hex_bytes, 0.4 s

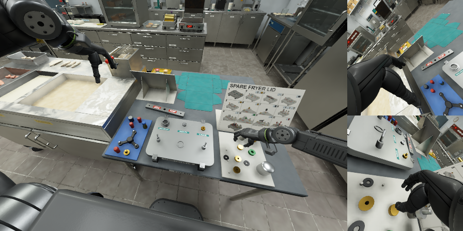R 352 553 291, 0 100 0, -67 0 74, 37, tips 12 15 104, 20 64 105, 5 64 105, -8 34 55, -18 32 49. L -243 214 388, 0 100 0, -18 0 -98, 81, tips 13 11 103, 20 -89 104, 5 -90 105, -9 -34 56, -18 -33 50. Base. Camera 1438, 0 76 65, 100 0 0

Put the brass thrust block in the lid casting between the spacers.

75777E8CA7FB8137E28BD8008008008008008008008008008008008007FD80C80B8047FF7FF800800800000800800800800800800800800800800800800800800800800800800
